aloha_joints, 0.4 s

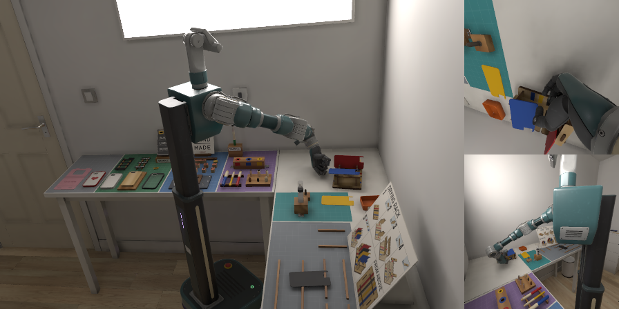R joints 63 19 -97 53 49 -93 -54, 563 -266 56, 7 -97 -22, -19 21 -96, 15, tips 17 26 106, 17 68 108, 6 43 75, -10 40 66, -21 40 59. Torso joints 805. Base. Camera -796 -1478 1115, 49 74 -46, 80 -59 -11
[1.092, 0.331, -1.691, 0.931, 0.853, -1.624, -0.948, 0.16, 0.017, 0.026, 0.106, 0.017, 0.068, 0.108, 0.006, 0.043, 0.075, -0.010, 0.040, 0.066, -0.021, 0.040, 0.059, 0.805, 0.000, 0.000, 0.000]

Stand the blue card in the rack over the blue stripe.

[1.091, 0.343, -1.691, 0.935, 0.851, -1.618, -0.953, 0.08, 0.017, 0.031, 0.106, 0.017, 0.063, 0.108, 0.006, 0.043, 0.074, -0.010, 0.040, 0.066, -0.021, 0.040, 0.059, 0.805, 0.000, 0.000, 0.000]
